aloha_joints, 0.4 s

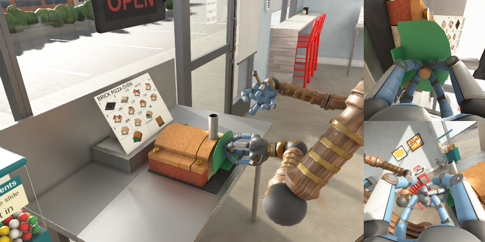R joints 89 30 -88 102 120 -85 86, 540 -171 289, 0 100 0, 26 0 -97, 62, tips 0 -40 179, 41 0 179, 0 41 179, -40 0 179. L joints 47 38 -130 112 -48 -87 -41, 592 -1 122, 97 1 -24, 17 71 68, 22, tips 0 26 178, 18 -1 178, 0 -16 178, -22 -1 178. Torso joints 454. Base. Camera 204 1025 787, 47 -77 -43, -86 -50 -4
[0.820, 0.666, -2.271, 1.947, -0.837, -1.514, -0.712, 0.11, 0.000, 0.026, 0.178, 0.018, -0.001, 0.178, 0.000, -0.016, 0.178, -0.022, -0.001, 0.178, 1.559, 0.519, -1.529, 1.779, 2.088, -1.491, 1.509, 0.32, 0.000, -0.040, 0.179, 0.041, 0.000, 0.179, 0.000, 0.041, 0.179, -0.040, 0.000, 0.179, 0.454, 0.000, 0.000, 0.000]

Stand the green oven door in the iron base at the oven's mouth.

[0.808, 0.645, -2.285, 1.867, -0.863, -1.482, -0.655, 0.04, 0.000, 0.000, 0.162, -0.019, 0.002, 0.151, 0.000, 0.020, 0.151, 0.013, 0.003, 0.154, 1.560, 0.518, -1.530, 1.779, 2.087, -1.492, 1.508, 0.32, 0.000, -0.040, 0.179, 0.040, 0.000, 0.179, 0.000, 0.041, 0.179, -0.041, 0.000, 0.178, 0.454, 0.000, 0.000, 0.000]
